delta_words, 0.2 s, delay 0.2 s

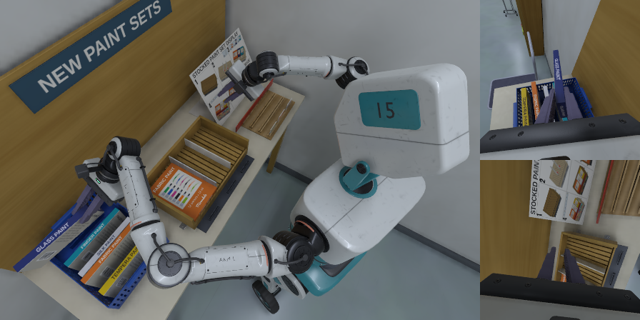R -20 730 719, -50 82 28, 71 57 -41, 22. L -410 743 254, -59 69 -42, -73 -22 65, 22. Base. Camera 1057, 5 85 52, 100 -5 0

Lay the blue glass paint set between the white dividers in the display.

R right 1 up 1 tipaway 0 L right 1 up 2 near 1 tipaway 0 close 4 B394500499
